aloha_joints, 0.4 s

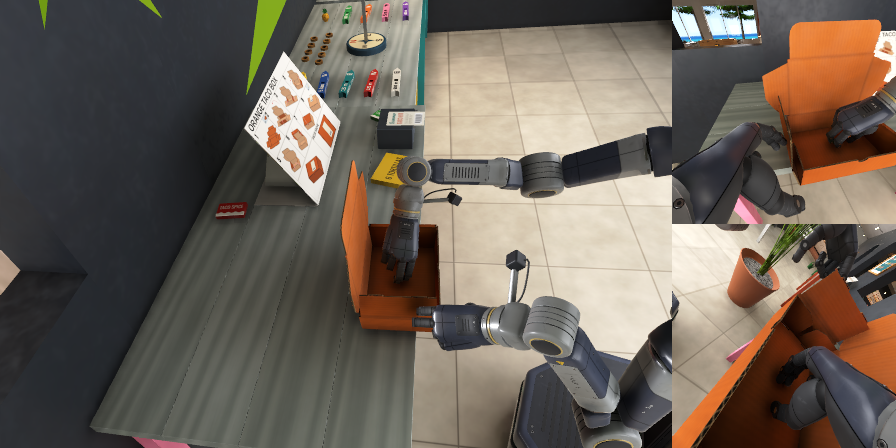R joints -5 67 -35 39 68 -83 -84, 597 66 18, 20 7 -98, -31 95 1, 27, tips 14 25 125, 23 64 124, 6 70 125, -10 40 66, -22 39 60. L joints 33 21 -15 129 26 -99 36, 454 215 112, 28 -49 -82, -91 -41 -6, 76, tips 15 -1 124, 23 -93 125, 6 -93 125, -10 -40 66, -22 -39 60. Torso joints 447. Base. Camera 354 710 874, 37 -60 -70, -90 -42 -12
[0.572, 0.361, -0.269, 2.254, 0.457, -1.721, 0.624, 0.80, 0.015, -0.001, 0.124, 0.023, -0.093, 0.125, 0.006, -0.093, 0.125, -0.010, -0.040, 0.066, -0.022, -0.039, 0.060, -0.096, 1.166, -0.613, 0.687, 1.180, -1.441, -1.469, 0.28, 0.014, 0.025, 0.125, 0.023, 0.064, 0.124, 0.006, 0.070, 0.125, -0.010, 0.040, 0.066, -0.022, 0.039, 0.060, 0.447, 0.000, 0.000, 0.000]

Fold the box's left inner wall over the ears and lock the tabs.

[0.520, 0.406, -0.392, 2.170, 0.424, -1.623, 0.398, 0.41, 0.015, -0.024, 0.123, 0.023, -0.080, 0.125, 0.006, -0.080, 0.124, -0.010, -0.040, 0.062, -0.020, -0.039, 0.056, -0.098, 1.154, -0.622, 0.671, 1.167, -1.430, -1.481, 0.39, 0.016, 0.022, 0.124, 0.025, 0.080, 0.127, 0.006, 0.070, 0.125, -0.010, 0.040, 0.066, -0.021, 0.039, 0.059, 0.447, 0.000, 0.000, 0.000]
